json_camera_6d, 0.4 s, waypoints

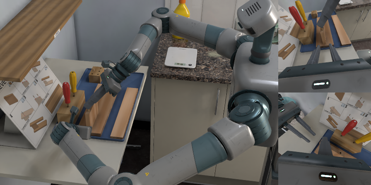R -215 54 1682, -69 68 24, -26 -54 80, 0. L -227 149 1646, 14 2 99, 99 9 -14, 40. Base. Camera 1136, 0 -83 -56
{"right": {"position": [-0.215, 0.054, 1.682], "rotation": [-0.673, -0.490, -0.554, -0.260, -0.544, 0.798], "gripper": 0.000}, "left": {"position": [-0.227, 0.149, 1.646], "rotation": [0.094, -0.996, 0.005, 0.986, 0.093, -0.140], "gripper": 0.040}, "base": [0.000, 0.000, 0.000]}

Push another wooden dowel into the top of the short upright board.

{"right": {"position": [-0.214, 0.074, 1.696], "rotation": [-0.680, -0.491, -0.544, -0.259, -0.534, 0.805], "gripper": 0.000}, "left": {"position": [-0.228, 0.150, 1.647], "rotation": [0.089, -0.996, 0.005, 0.986, 0.087, -0.142], "gripper": 0.040}, "base": [0.000, 0.000, 0.000]}
